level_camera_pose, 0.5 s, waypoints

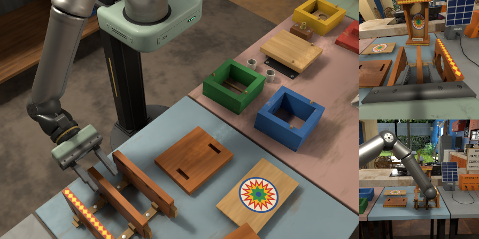R -175 726 413, 65 41 -64, -70 0 -72, 46. Camera 831, 0 78 63, 100 0 0
R456682353565541436430500428046

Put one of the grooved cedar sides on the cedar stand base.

R455692354565541436430499428046
